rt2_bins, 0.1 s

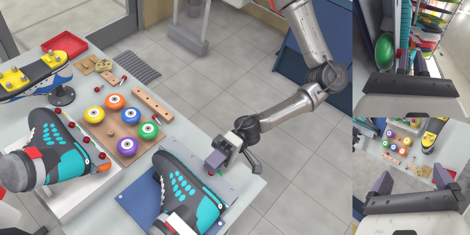R 485 -192 392, 54 43 -72, 56 -82 -7, 94. L 591 459 114, 100 -1 1, -1 -1 100, 16. Camera 988 645 865, -47 -39 -79, -69 72 6

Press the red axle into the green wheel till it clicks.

0 128 128 128 128 128 128 0 123 125 132 132 131 128 212
